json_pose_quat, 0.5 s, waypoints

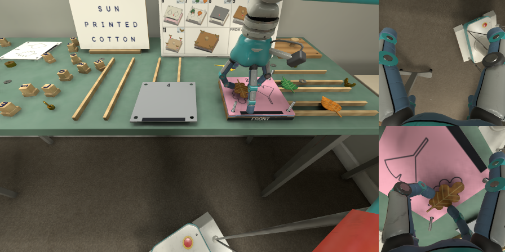R 361 -318 837, 0 -1 -100, 49 87 -1, 32, tips 0 -23 111, 89 0 114, 0 22 111, -92 0 112. L 295 344 930, 0 0 -100, 38 -93 0, 126, tips 0 86 115, 86 0 115, 0 -85 115, -85 0 115. Base. Head -30 50. Camera 143 -38 1075, 56 -32 -77, -50 -87 0
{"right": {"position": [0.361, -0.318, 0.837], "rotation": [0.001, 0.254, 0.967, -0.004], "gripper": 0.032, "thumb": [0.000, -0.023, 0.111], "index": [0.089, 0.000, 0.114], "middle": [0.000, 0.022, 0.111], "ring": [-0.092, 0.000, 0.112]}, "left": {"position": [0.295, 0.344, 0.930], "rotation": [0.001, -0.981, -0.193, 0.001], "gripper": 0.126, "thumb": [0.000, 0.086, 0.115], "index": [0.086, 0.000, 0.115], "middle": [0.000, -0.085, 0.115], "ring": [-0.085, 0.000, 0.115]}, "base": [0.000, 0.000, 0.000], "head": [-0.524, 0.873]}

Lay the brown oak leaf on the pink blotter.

{"right": {"position": [0.361, -0.319, 0.822], "rotation": [0.001, 0.258, 0.966, -0.004], "gripper": 0.017, "thumb": [0.000, -0.021, 0.109], "index": [0.088, 0.000, 0.114], "middle": [0.000, 0.019, 0.110]}, "left": {"position": [0.295, 0.344, 0.929], "index": [0.085, 0.000, 0.115]}}
